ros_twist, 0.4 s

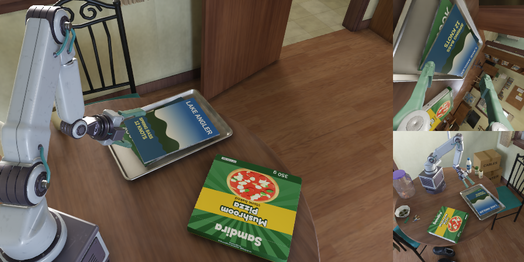R 401 2 134, 71 -25 -66, 62 -22 75, 91. Camera -158 -398 862, 63 23 -75, 34 -94 0

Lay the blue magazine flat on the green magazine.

twist: {linear: {x: 0.000, y: -0.001, z: 0.051}, angular: {x: 0.05, y: 0.18, z: 0.00}}
gripper: {position: 0.100}
